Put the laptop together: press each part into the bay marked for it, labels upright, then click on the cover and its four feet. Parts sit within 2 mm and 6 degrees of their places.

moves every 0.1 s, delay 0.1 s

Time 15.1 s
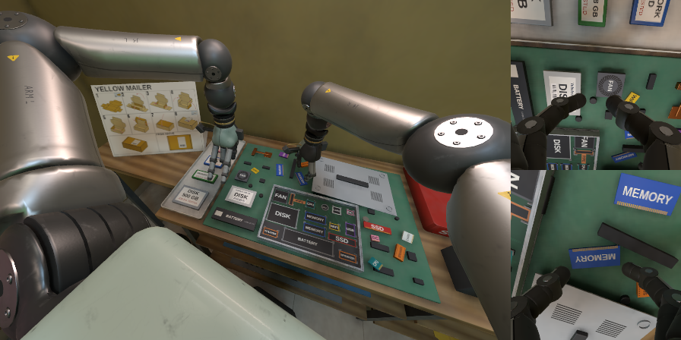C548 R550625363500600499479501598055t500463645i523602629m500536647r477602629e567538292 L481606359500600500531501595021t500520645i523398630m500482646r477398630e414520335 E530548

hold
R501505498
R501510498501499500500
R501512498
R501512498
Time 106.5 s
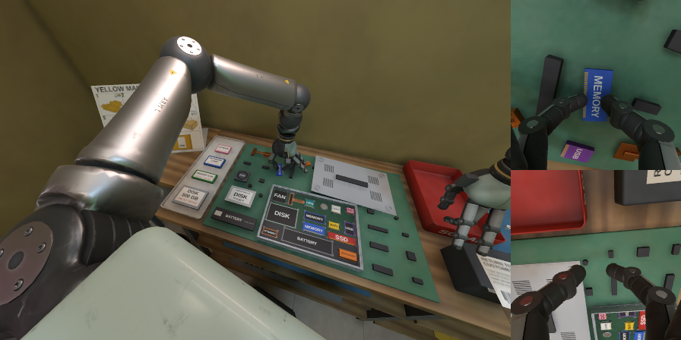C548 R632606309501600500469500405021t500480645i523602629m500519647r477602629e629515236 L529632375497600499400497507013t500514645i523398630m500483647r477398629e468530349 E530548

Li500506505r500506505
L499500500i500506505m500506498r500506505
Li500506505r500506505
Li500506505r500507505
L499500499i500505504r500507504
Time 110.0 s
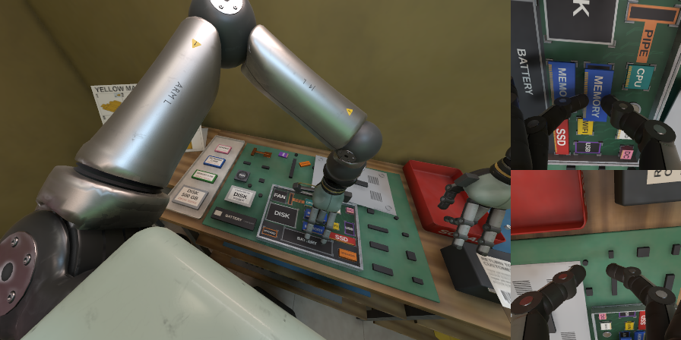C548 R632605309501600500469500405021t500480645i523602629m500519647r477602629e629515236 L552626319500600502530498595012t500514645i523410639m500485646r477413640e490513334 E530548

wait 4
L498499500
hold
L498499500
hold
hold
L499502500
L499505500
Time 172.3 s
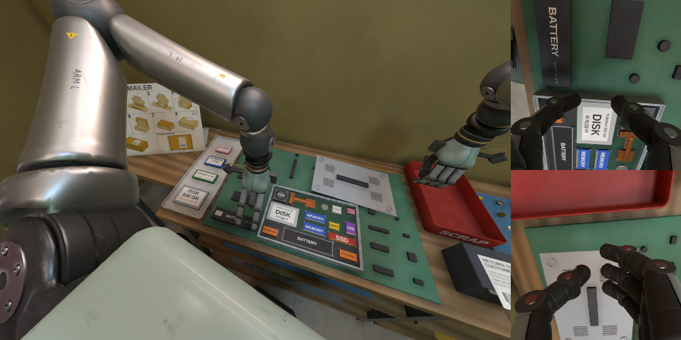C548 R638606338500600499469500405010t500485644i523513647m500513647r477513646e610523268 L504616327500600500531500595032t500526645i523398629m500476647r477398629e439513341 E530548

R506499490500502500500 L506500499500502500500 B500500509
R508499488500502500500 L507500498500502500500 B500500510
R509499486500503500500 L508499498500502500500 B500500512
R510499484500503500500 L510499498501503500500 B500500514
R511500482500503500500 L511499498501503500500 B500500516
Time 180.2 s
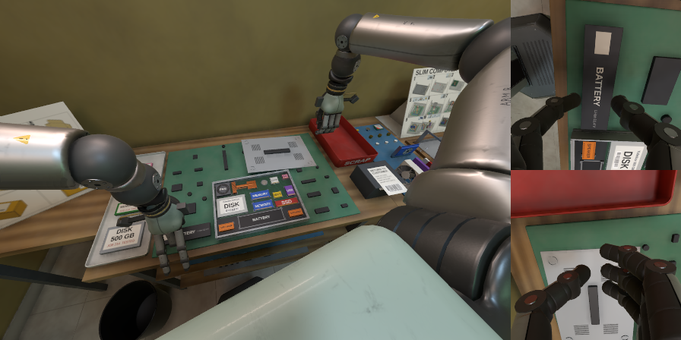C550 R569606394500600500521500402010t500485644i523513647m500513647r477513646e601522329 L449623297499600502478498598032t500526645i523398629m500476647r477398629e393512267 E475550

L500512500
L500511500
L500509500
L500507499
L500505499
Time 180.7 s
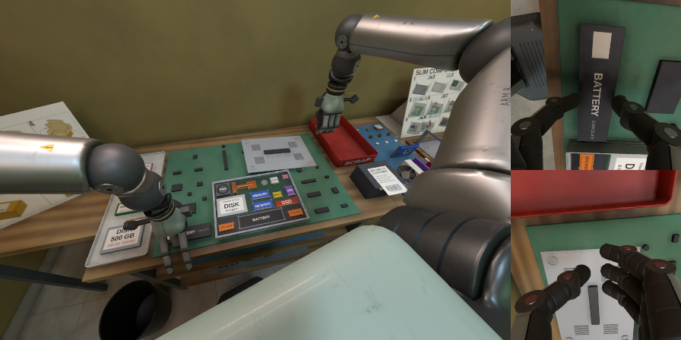C550 R569606394500600500521500402010t500485644i523513647m500513647r477513646e601522329 L450628298499600502478498598032t500526645i523398629m500476647r477398629e394516269 E475550

L500503499
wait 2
Lt500498500m500499501
Lt500495500
L499499499
Lt500495500
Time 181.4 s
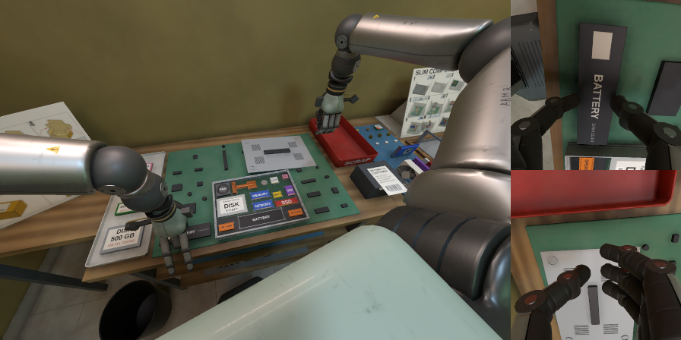C550 R569606394500600500521500402010t500485644i523513647m500513647r477513646e601522329 L449629298499600502478498598030t500524645i523398629m500476647r477398629e394516270 E475550

L500501498t500494500
Lt500494500
L500500498t500494500
Lt500493500
Lt500493499
Lt500493499
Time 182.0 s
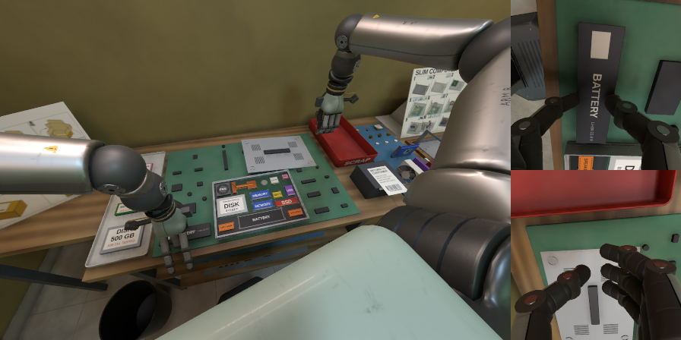C550 R569606394500600500521500402010t500485644i523513647m500513647r477513646e601522329 L450629298499600503478497598025t500517646i523398629m500475647r477398629e394516270 E475550

L500501497t500496499m500504499
Lt500494497i500503503m500510497r500503503
Lt500492496i500506505m500513496r500506505
Lt500492497r500506505
L499499498i500506505r500506505
L500496498i500506505r500506505
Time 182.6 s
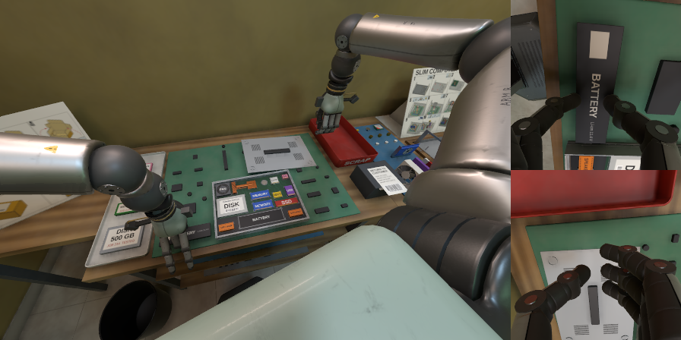C550 R569606394500600500521500402010t500485644i523513647m500513647r477513646e601522329 L450629298499600502478497598023t500517645i523403634m500476646r477403634e394516270 E475550

L504492499i500507505r500507505
L509488501i500506504r500507504
L517487503i500504503r500507504
L525487505i500505503r500507504
L536489507i500504502r500507504
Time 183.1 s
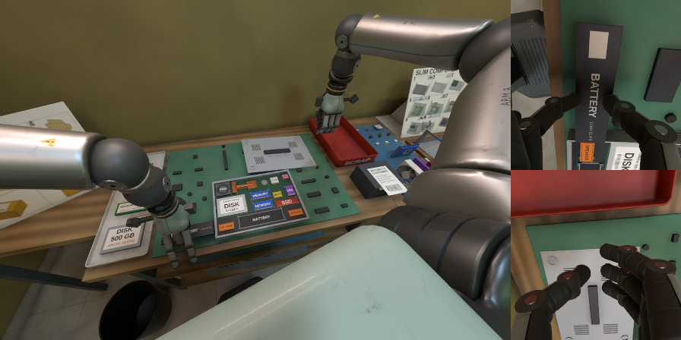C550 R570605394500600500521500402010t500485644i523513647m500513647r477513646e601522329 L455624299499600502478498598023t500516645i523410640m500476646r477413640e399513272 E475550

L544494509t500494498i500502501r500507504e536497523
L547498510t500496499i500502501m500504500e540500524
L538499508t500501502i500483487m500496503r500479486e532503519
L518499503t500500502m500499503e515502509
Lt500499502i500486489m500501502e502501502
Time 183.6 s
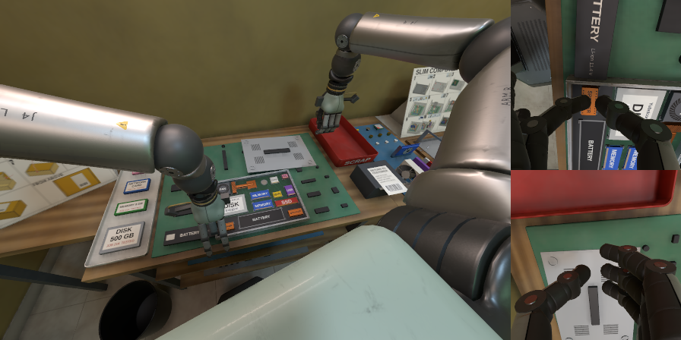C550 R569605394500600500521500402010t500485644i523513647m500513647r477513646e601522328 L476621304498600502478498598006t500509644i523407637m500485645r477409638e415512282 E475550

Lt500497501
Lt500496500m500505500
Lm500505500
Lt500503500m500503500
L497497498t500509500m500497500
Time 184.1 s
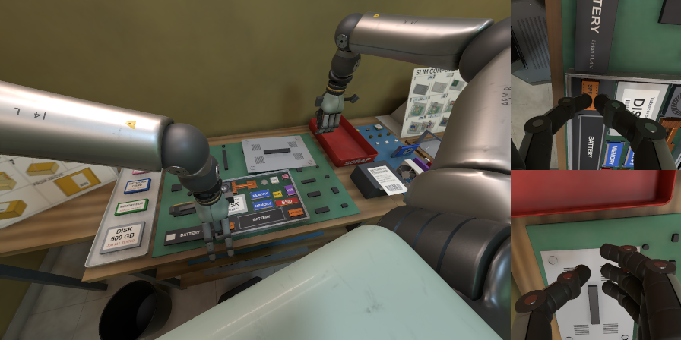C550 R569605394500600500521500402010t500485644i523513647m500513647r477513646e601522329 L476621304499600502478497598000t500506645i523398629m500489647r477398630e415513282 E475550

L493494497t500512500m500493500
L487493494t500513500m500490500
L480494492t500513500m500489500
L470496490
L463497488
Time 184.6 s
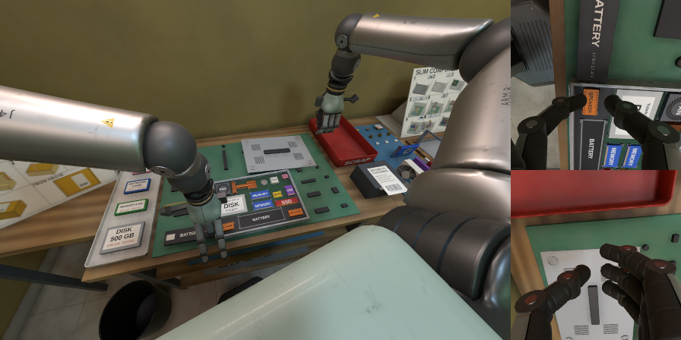C550 R569605394500600500521500402010t500485644i523513647m500513647r477513646e601522329 L469619302499600502478497598025t500522645i523398629m500479647r477398629e407511276 E475550

L465499488
L471499490e478498482
L479499493
L488499496
L494500497
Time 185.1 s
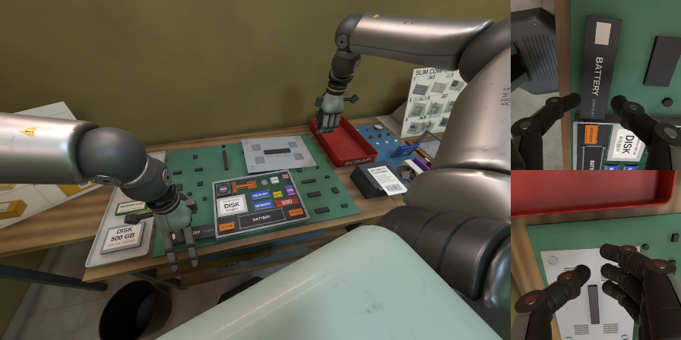C550 R570605394500600500521500402010t500485644i523513647m500513647r477513646e601522329 L454619298499600502478498598032t500526645i523398629m500476647r477398629e396511268 E475550

hold
hold
L499502499500502500500
L500505499500503500500
L500507499
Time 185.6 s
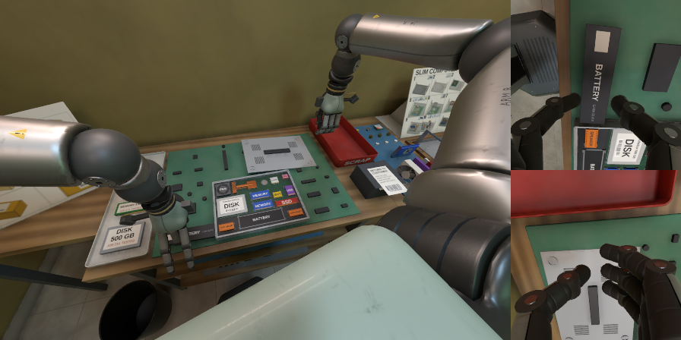C550 R569606394500600500521500402010t500485644i523513647m500513647r477513646e601522329 L453620297499600502480498598032t500526645i523398629m500476647r477398629e395511268 E475550

L500506499500501500500
L500504498
hold
hold
hold
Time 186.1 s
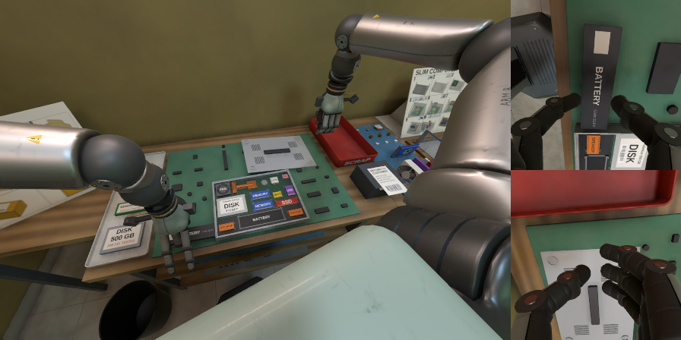C550 R569606394500600500521500402010t500485644i523513647m500513647r477513646e601522329 L453622297499600502481498598032t500526645i523398629m500476647r477398629e395513269 E475550

L500505499
L500510499
L500512499
L500511500
L500509499
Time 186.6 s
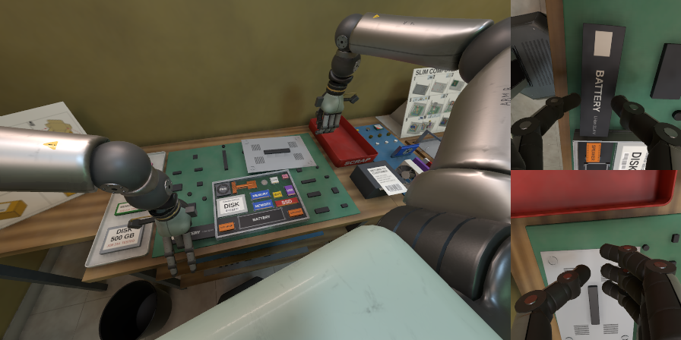C550 R569606394500600500521500402010t500485644i523513647m500513647r477513646e601522329 L454627297499600502482498598032t500526645i523398629m500476647r477398629e396516271 E475550

L499507499
L499505499
L499503499
hold
hold
hold
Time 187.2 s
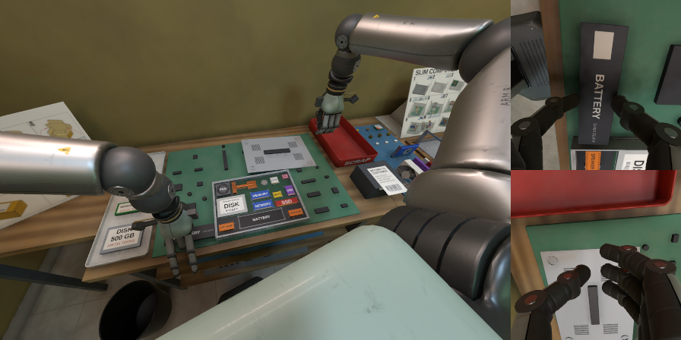C550 R569606394500600500521500402010t500485644i523513647m500513647r477513646e601522329 L453629298499600502482497598031t500524645i523398629m500476647r477398629e396518272 E475550

Lt500498500
Lt500495500
L500500498
hold
L499500498t500495500
Lt500495500
Lt500494500m500501500
Lt500494500m500501500
Lt500494500
L500501498t500493499
Lt500493499
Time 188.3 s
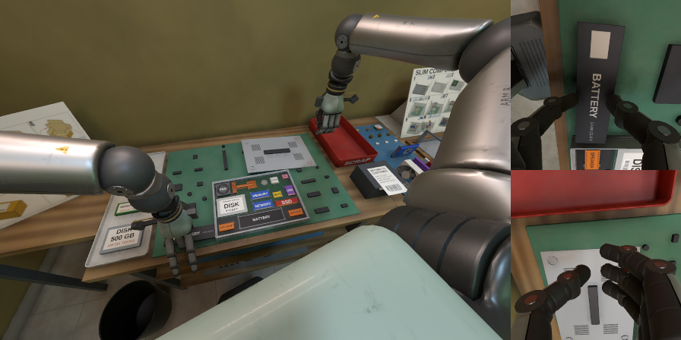C550 R569606394500600500521500402010t500485644i523513647m500513647r477513646e601522329 L453629298499600503482497598027t500519646i523398629m500474647r477398629e396517272 E475550

Lt500493499
Lt500498499
Lt500496498i500501502m500508498r500501501
L499500497t500493497i500504504m500513496r500505504
Lt500492497i500506505m500514496r500506505
Li500508506r500506505
